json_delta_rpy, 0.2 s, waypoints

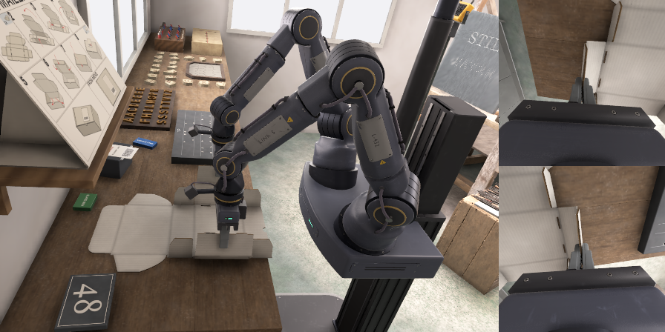R 441 -137 954, 0 -11 -99, 0 -99 11, 2. L 440 178 952, 0 11 -99, 1 -99 -11, 2. Base. Camera 523 842 1584, -15 -84 -52, -99 10 12

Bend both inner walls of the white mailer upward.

{"right": {"position": {"x": -1.4, "y": 31.1, "z": 10.5}, "rotation": {"roll": -3.0, "pitch": -0.1, "yaw": -0.1}, "grip": 0.00}, "left": {"position": {"x": -0.8, "y": -17.3, "z": 11.1}, "rotation": {"roll": 3.1, "pitch": 0.1, "yaw": -0.1}, "grip": 0.00}}
